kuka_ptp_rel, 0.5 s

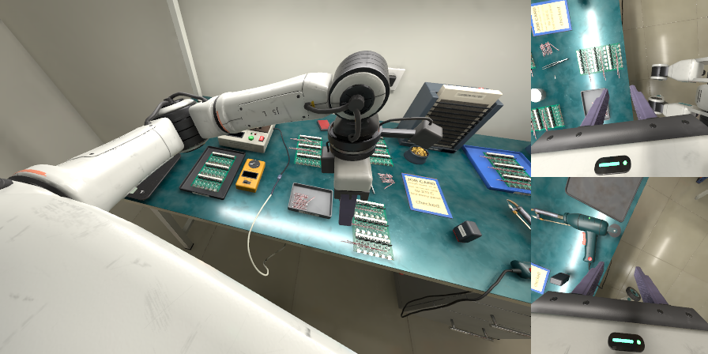R joints 110 75 -111 85 -89 87 -110, 453 -529 141, 4 -8 -100, -87 -48 1, 72. L joints 74 17 -66 106 -102 99 6, 407 -20 162, 5 -23 -97, -98 -22 0, 50. Torso joints 304. Base. Head 27 50. Camera 139 35 518, 57 29 -76, 45 -89 0

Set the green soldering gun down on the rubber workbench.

END
